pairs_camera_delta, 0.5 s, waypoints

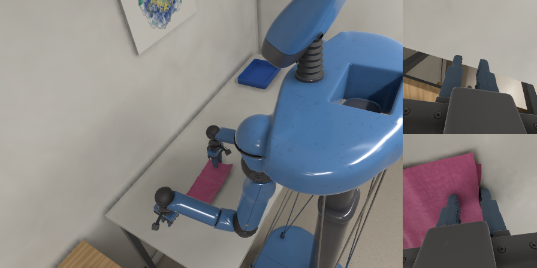R 89 161 1687, 13 76 64, 51 -60 61, 32. L -148 380 1331, -4 63 77, 83 45 -32, 23. Base. Camera 2086, -16 -72 -68

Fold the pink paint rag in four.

R: position x=-3 y=+7 z=-2 rotation rx=-1.1 ry=-0.3 rz=+0.5 grip=-6 | L: position x=-1 y=+1 z=+0 rotation rx=-0.3 ry=+0.6 rz=-0.7 | base forward=+0 left=+0 turn_left=+0.0
